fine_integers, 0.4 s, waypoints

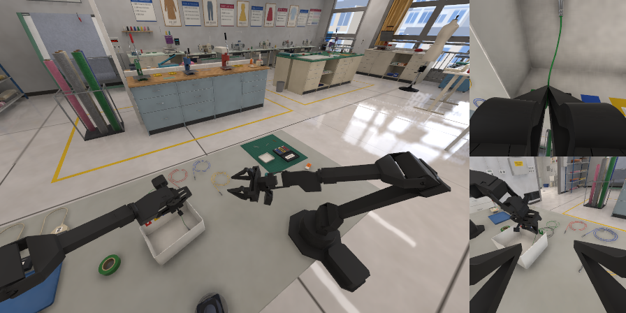R 287 -194 211, 54 77 -35, 81 -59 -4, 66. L 380 34 75, 42 -2 -91, -25 96 -13, 0. Camera -82 -35 679, 70 -32 -63, -41 -91 0
28750,-19368,21101,-19819,-9680,-13497,6600,37980,3371,7545,-3769,26916,-1115,0

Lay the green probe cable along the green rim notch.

28764,-19351,21120,-19820,-9732,-13510,6600,37948,3437,7862,-3731,26900,-1216,0
